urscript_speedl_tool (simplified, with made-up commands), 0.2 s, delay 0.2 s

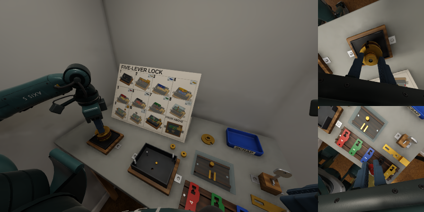R 226 226 56, -7 98 19, 92 -1 40, 12. L -237 312 308, 0 100 0, -52 0 85, 33. Base. Head 24 34. Camera 400, 0 57 83, 100 0 0

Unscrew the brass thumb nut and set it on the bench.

right: speedl(in_tool([0.000, 0.000, 0.000, 0.00, 0.00, 0.00]), a=5)
right: rq_move(254)
left: speedl(in_tool([0.000, 0.000, -0.001, 0.01, 0.03, 1.98]), a=5)
left: rq_move(178)
set_base([0.000, 0.000, 0.00])
set_head([0.00, 0.00])
